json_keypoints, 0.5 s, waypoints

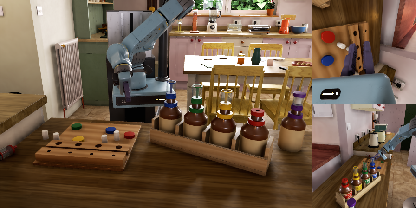R 569 -41 171, 78 11 -61, 62 -2 79, 15. Base. Camera 1453 -63 464, -93 13 -35, 13 99 1
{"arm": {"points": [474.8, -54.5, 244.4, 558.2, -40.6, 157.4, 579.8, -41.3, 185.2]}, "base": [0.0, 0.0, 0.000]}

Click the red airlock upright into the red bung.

{"arm": {"points": [510.0, -132.5, 248.6, 572.8, -122.3, 145.5, 594.2, -141.3, 162.0]}, "base": [-0.1, 0.0, 0.000]}
